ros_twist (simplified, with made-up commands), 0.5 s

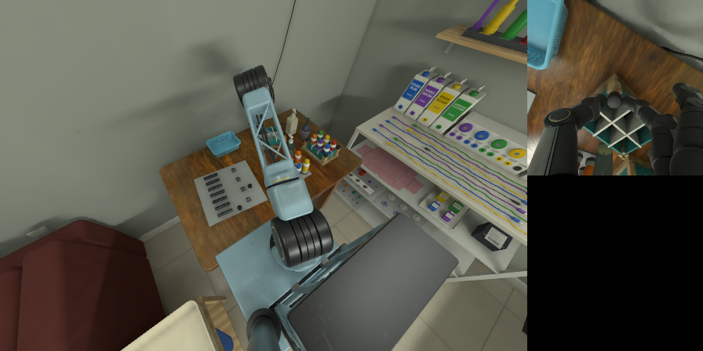R 860 -359 128, 0 -1 -100, 42 -91 1, 22, tips 0 -25 176, 30 101 173, 0 21 178, -30 100 173. Camera 0 163 948, 47 -32 -82, -56 -83 0

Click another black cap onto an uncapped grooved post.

twist: {linear: {x: 0.000, y: 0.000, z: -0.020}, angular: {x: 0.00, y: 0.00, z: 0.00}}
gripper: {position: 0.008}
thumb: {thumb_x: 0.000, thumb_y: 0.000, thumb_z: 0.000}
index: {index_x: 0.000, index_y: 0.000, index_z: 0.000}
middle: {middle_x: 0.000, middle_y: 0.000, middle_z: 0.000}
ring: {ring_x: 0.000, ring_y: 0.000, ring_z: 0.000}
